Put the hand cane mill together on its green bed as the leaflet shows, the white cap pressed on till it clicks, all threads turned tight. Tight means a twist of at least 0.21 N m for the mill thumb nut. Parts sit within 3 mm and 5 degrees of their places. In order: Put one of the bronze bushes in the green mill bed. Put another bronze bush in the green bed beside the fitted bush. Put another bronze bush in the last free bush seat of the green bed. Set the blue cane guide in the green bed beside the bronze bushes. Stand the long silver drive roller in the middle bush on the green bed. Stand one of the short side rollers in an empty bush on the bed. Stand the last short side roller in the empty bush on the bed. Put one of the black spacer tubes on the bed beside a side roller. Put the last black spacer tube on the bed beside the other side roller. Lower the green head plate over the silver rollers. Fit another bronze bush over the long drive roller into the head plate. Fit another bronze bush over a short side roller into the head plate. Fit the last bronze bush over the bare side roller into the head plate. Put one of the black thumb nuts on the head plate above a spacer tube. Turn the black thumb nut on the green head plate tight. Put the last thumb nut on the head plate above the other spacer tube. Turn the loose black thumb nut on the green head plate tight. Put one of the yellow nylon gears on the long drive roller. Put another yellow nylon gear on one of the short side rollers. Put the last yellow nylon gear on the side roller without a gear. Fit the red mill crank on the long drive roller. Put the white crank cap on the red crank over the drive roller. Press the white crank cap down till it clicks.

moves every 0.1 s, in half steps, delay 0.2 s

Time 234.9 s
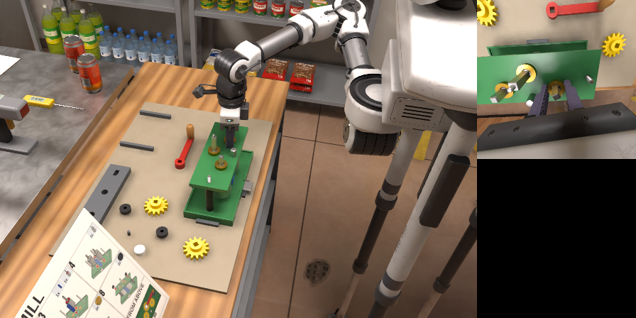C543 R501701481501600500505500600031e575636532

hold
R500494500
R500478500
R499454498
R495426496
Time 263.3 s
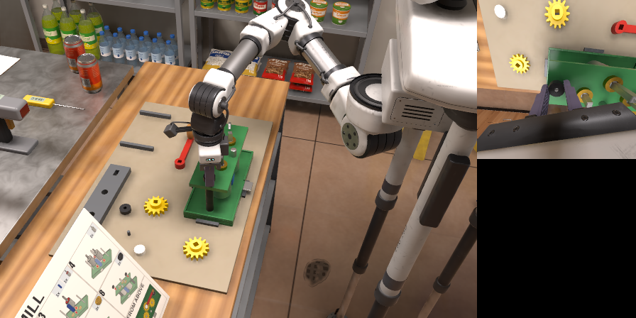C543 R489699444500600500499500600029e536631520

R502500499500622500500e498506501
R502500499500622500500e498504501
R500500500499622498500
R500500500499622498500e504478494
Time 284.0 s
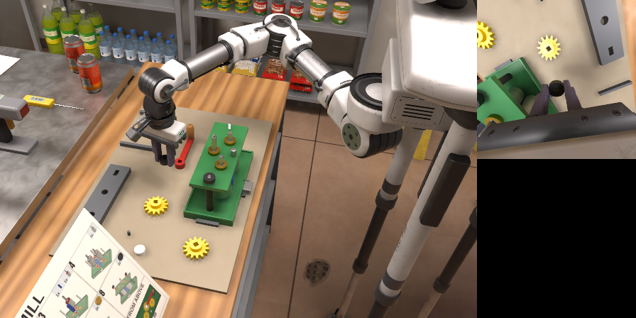C543 R460703464500600501408500538028e530643520

R547476534499430498500
R545476535500430500500
R545476535500428500500
R548478536502428499500
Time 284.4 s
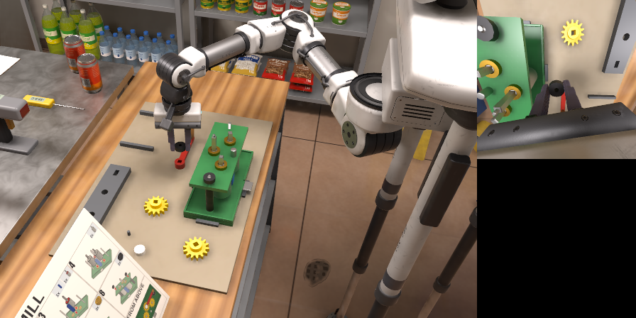C543 R470698472500600500401500490028e541643526

R548478536502430499500e550516519
R545478535500430500500e552518518
R545480535499428498500
R546482537500428500500
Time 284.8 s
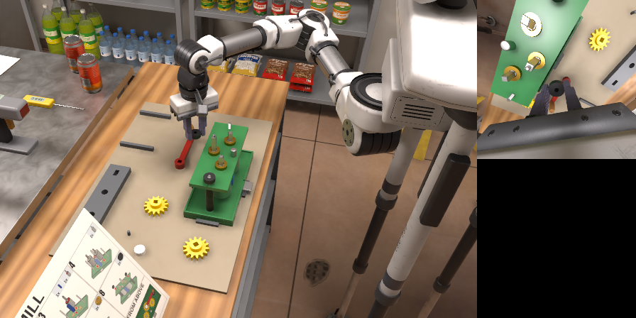C543 R479694479500600500418500443028e552644530

R548482536500428500500e559496510
R548482536502430499500e562480507
R547484534502430499500e558484504
R544488534500432500500
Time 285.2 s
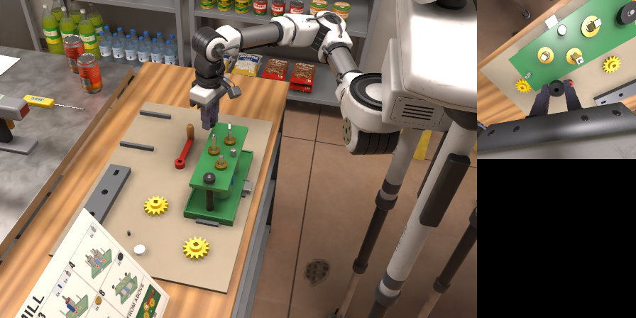C543 R489690487500600500455500411028e563647533

R541492533500436500500
R534498527500446500500
R526510520500460500500
R515518512499476498500
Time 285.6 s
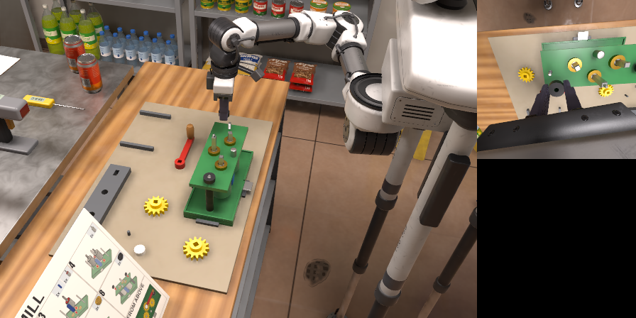C543 R497688493500600500499500400028e575647534

R507524505501488497500
R501520502
R499512498
hold
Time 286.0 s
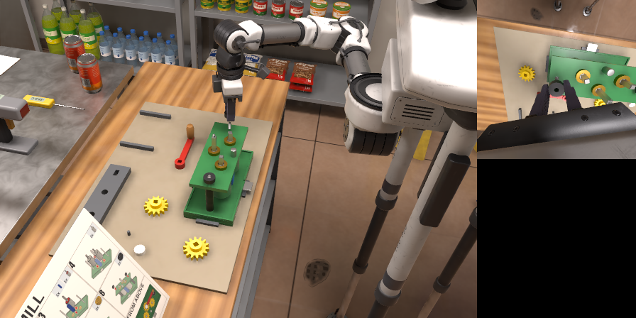C543 R500691496501600500515500401028e579651535

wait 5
R500502500
R501508502
R503510501
R500512500
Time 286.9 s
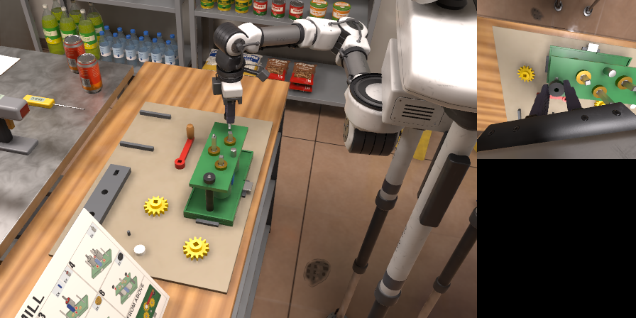C543 R500692495501600500515500401028e579651535

R500510500
R500512500
R500510500
R500512500
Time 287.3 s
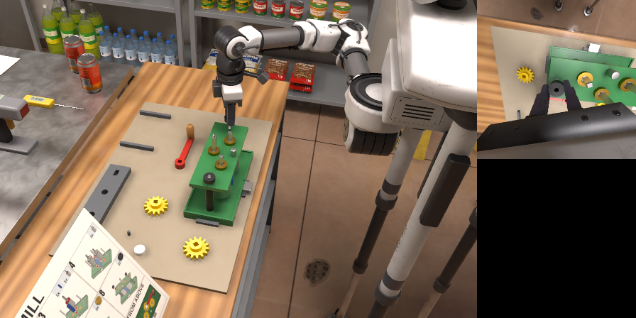C543 R500694495501600500515500401028e580653535

R500510500
R500512500
R500510500
R500510500
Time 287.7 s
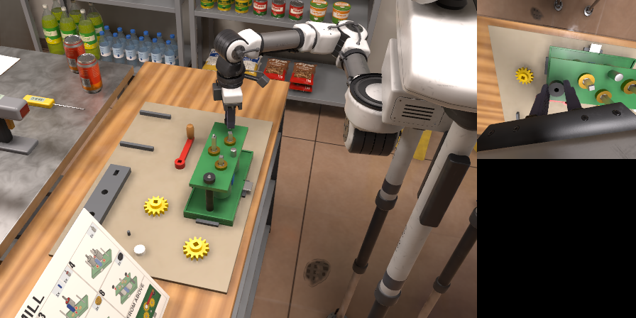C543 R500697495501600500515500401028e580654535

R500508500
hold
R500500500
hold
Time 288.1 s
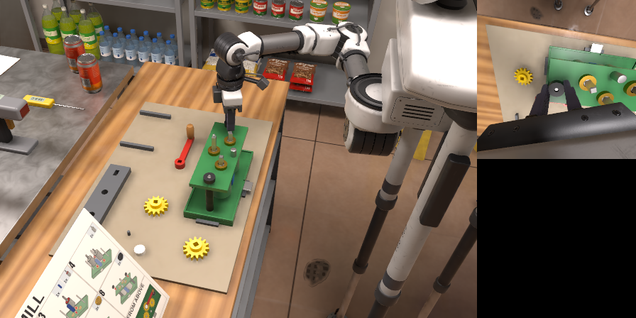C543 R500698495501600500515500401028e580655535

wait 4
R501500502500518500500
R501500502500540500500
R501500502500572500500
R501502502500600500500
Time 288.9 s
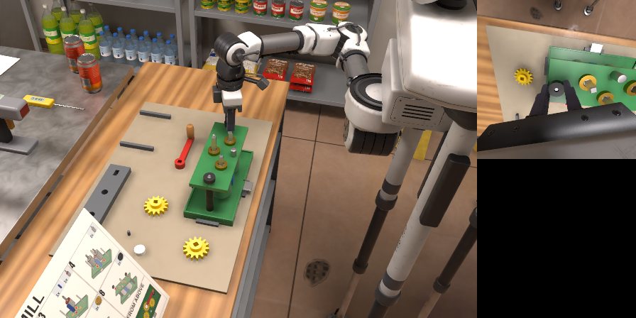C543 R500698495501600500511500401028e580655535

R500502500500618500500
R501502502500622500500
R501502502500622500500
R501502502502620499500
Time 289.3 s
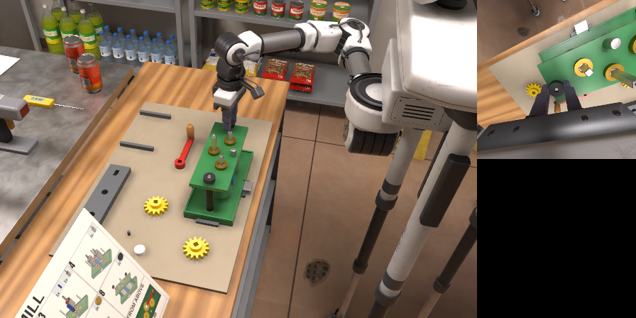C543 R500698495500600500451500413028e581651535

R501502502499620498500
R501502502499620498500
R501502502500622500500
R501502502502622499500
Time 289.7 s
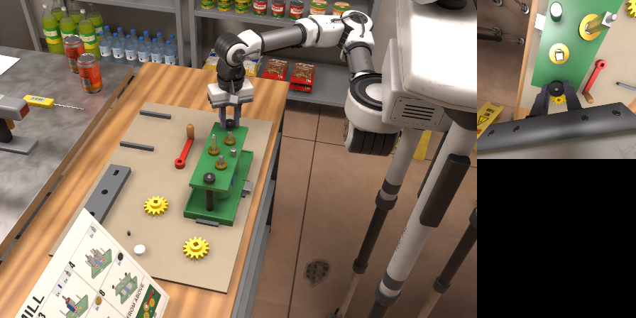C543 R500698495500600500403500478028e582646534

R500502500501622497500
R500502500502620499500
R501502502499620498500
R501502502499620498500
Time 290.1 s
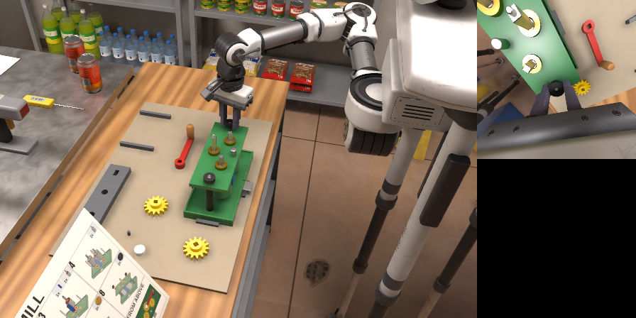C543 R500699495500600500419500558027e583639533

R501500502499620498500
R500500500499620498500
R500500500499622498500e498490496
R501500502499622498500e498502501
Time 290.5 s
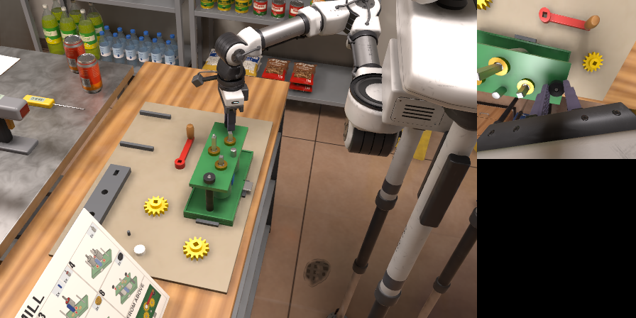C543 R500699495500600500488500599027e583632531

R501500502499620498500e500512504
R501500502499620498500e499506503
R501500502499620498500
R501502502499620498500e501504502
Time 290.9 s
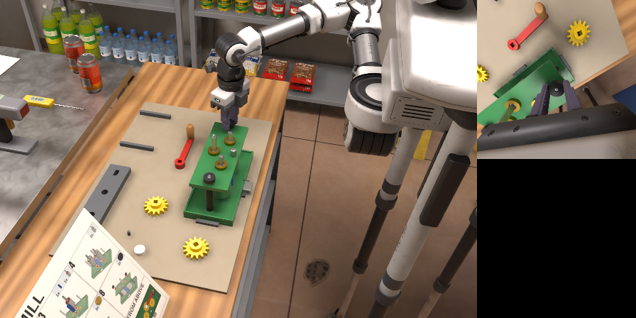C543 R500699495500600500566500575027e583630531

R501500502500620500500e501506502
R501500502500622500500
R501500502500622500500e500474491
R501500502500612500500e502498499
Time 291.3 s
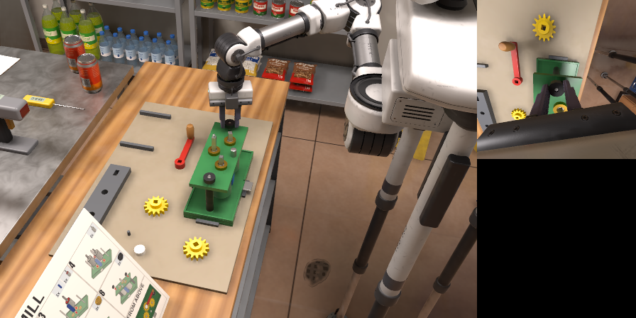C543 R500699495500600500600500501027e583631531

R501500502500574500500
hold
R501500502500506500500
hold
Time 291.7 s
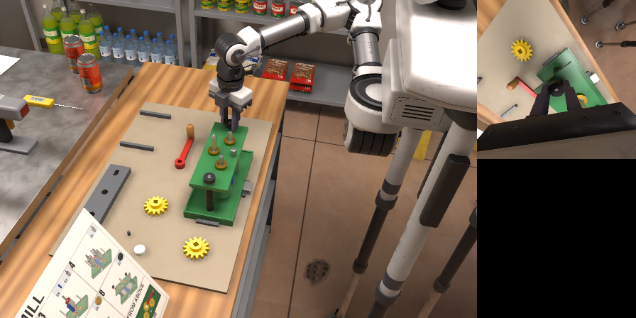C543 R500699495500600500575500434027e583629530

hold
R501500502500492500512
R501500502500478500500
R501500502500440500500
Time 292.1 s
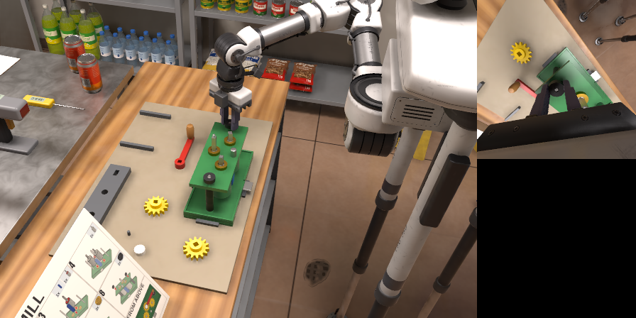C543 R500699495500600500573500432027e583629530

R501500502500402500500e499536512
R500500500500380500500
R499500498500376500500
R499500498501376502500
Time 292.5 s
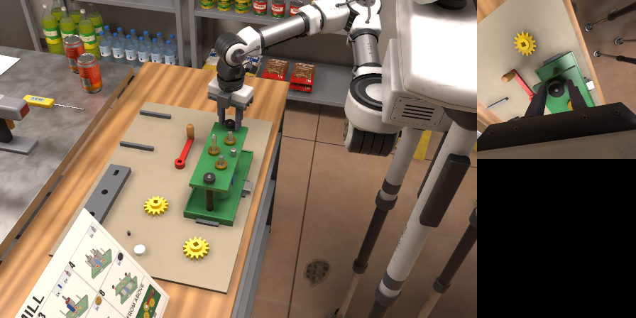C543 R500699496501600500593499464039e583632531

R500500500499376503500
R500500500498376501500e497540508
R500500500500376500500
R499500498500376500500
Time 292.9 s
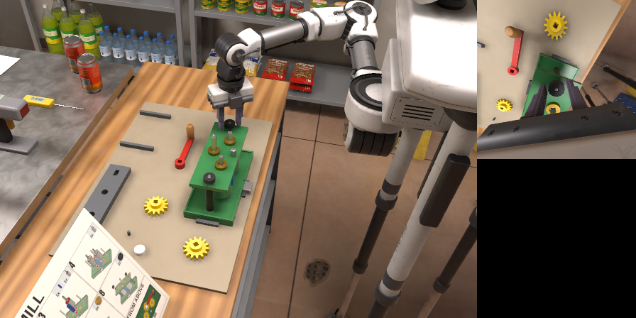C543 R500699495500600500588500547039e583640533

R500500500500376500500
R500500500500376500500
R500500500501376502500
R500500500501376502500
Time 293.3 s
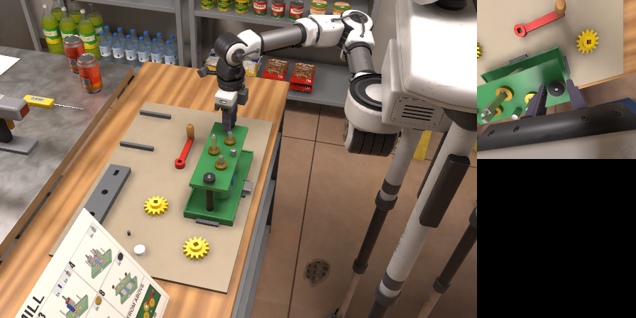C543 R500699495501600500521500598039e582647534

R500500500500376500500e493534504
R500500500500376500500
R500500500500376500500e500498500
R500500500500376500500e504484500
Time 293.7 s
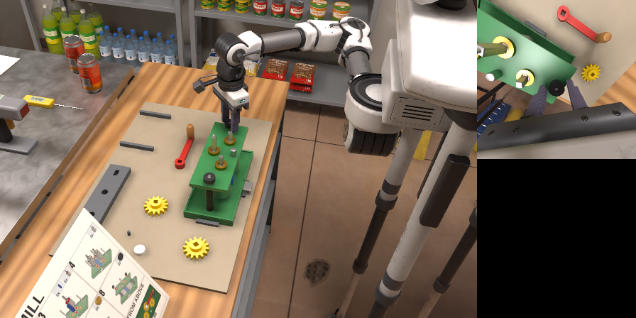C543 R500699495501600500440500580039e581652535

R500500500500376500500
R500502500500376500500
R500502500500376500500e503500501
R500500500500376500500e504480498
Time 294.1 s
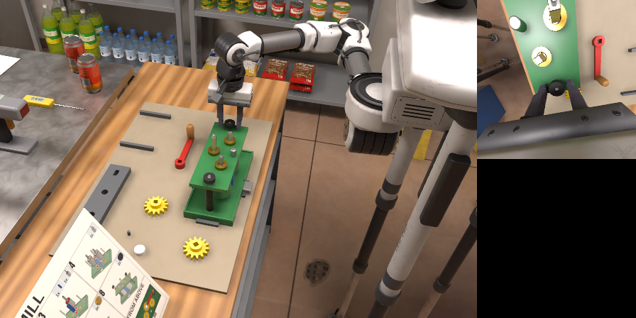C543 R500698495501600500400501506039e580652535

R500498500500376500500
R500500500500376500500
R500500500498376501500
R500500500500376500500
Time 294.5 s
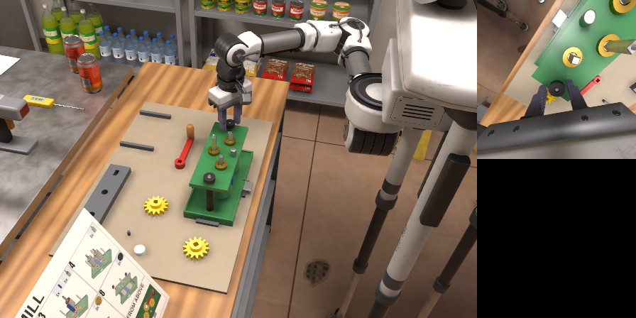C543 R500699495501600501431501428039e581652535

R500500500500384500500
R500500500500424500500
R500500500500468500500
hold
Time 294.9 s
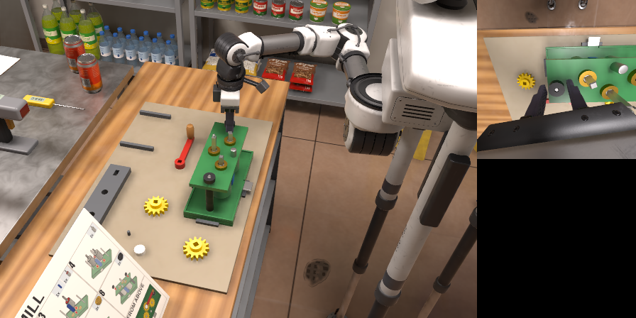C543 R500699495500600500508500400039e580656535

hold
hold
R500500500500518500461
R500500500500538500500
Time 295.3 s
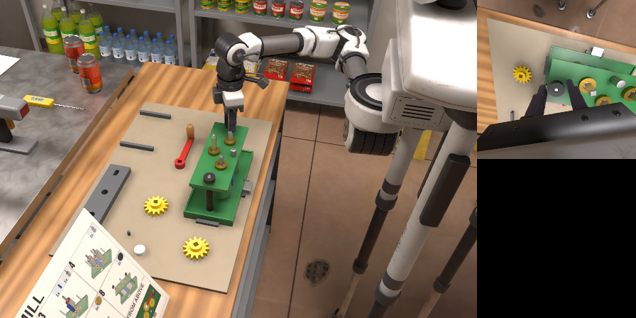C543 R500699495500600500522500403039e580657535

R500500500500572500500
R500500500500602500500
R500500500500618500500
R500500500500622500500
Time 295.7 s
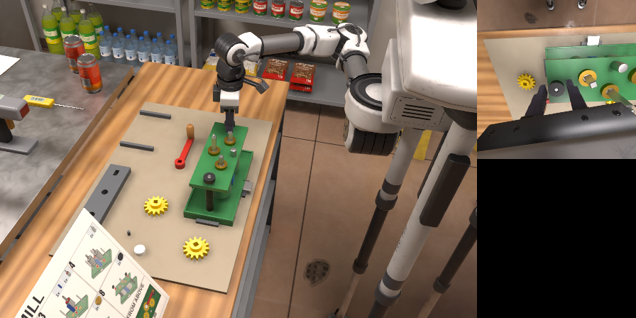C543 R500699495500600500487500401031e580656535

R500500500500622500500
R500500500499622498500
R500500500499622498500
R501500502500622500500
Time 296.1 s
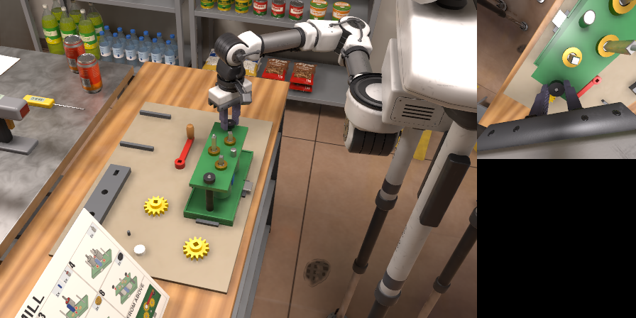C543 R500699495500600500417500444029e581651535

R501500502500622500500
R501500502499622498500
R501500502499622498500
R501500502499622498500
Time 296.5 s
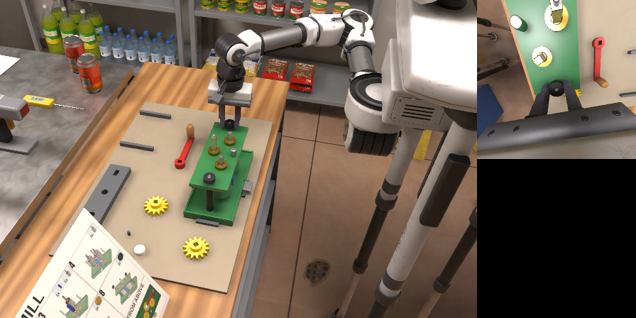C543 R500699495500600500403500525029e582645534

R501500502499622498500e504472494
R501500502499622498500
R501500502499622498500
R501500502499622498500
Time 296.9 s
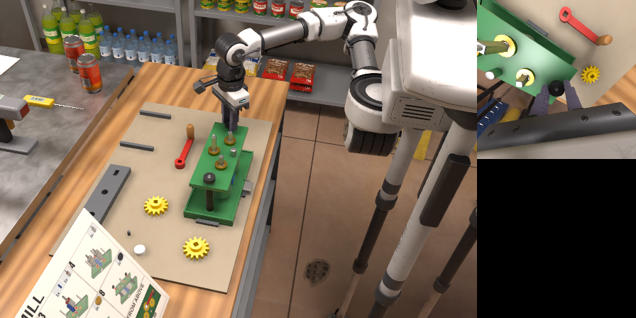C543 R500699495500600500454500589029e583639533

R501500502499624498500
R501500502499624498500e501466488
R501500502499622498500e499496498
R501500502499622498500e500500500
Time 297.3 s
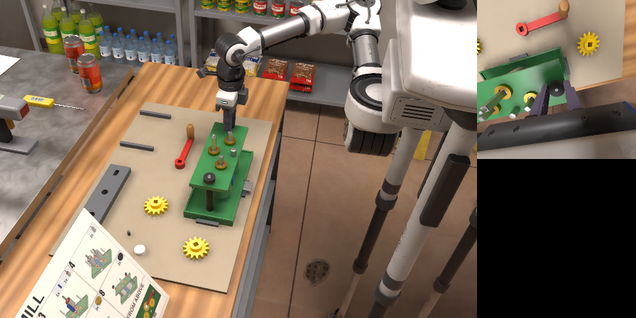C543 R500699495500600500537500593029e583632531

R500500500500622500500e500510504
R500500500502622499500e496504502
R500500500499622498500
R501500502499622498500e500502500
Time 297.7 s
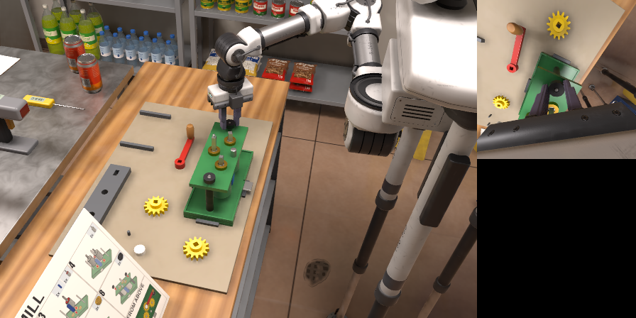C543 R500699495500600500594500533029e583631531

R501500502499622498500e500500500
R501500502499614498500
R500500500501576497500
hold
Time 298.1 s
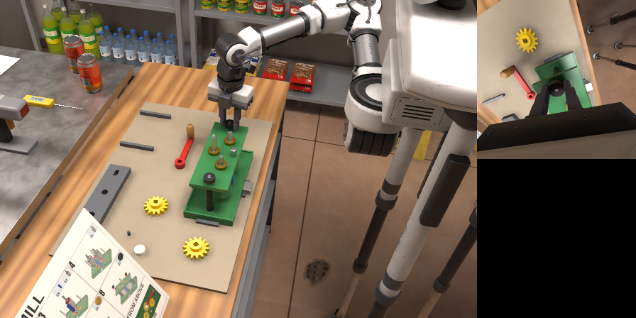C543 R500699495500600500588500452029e583631531

R500500500500506500500
hold
hold
R500500500500492500511
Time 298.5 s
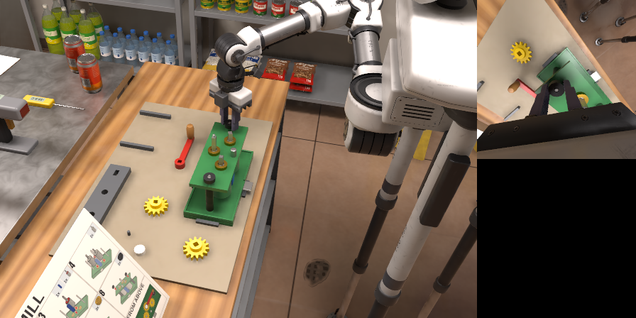C543 R500699495500600500574500433029e583627530

R500500500500480500500
R500500500500442500500
R500500500500404500500e500538513
R500500500500380500500
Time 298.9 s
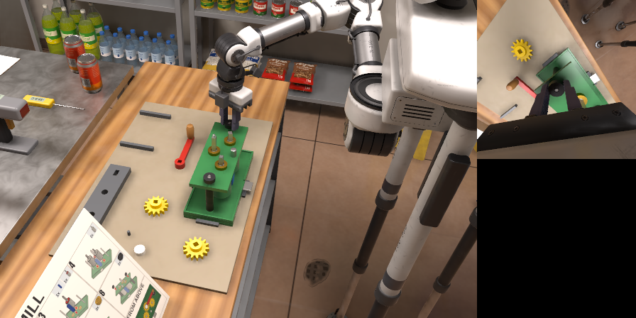C543 R500699495500600500580500440029e583628530

R500500500500376500500
R500500500500376500500
R500500500500376500500
R500500500500376500500e496540509
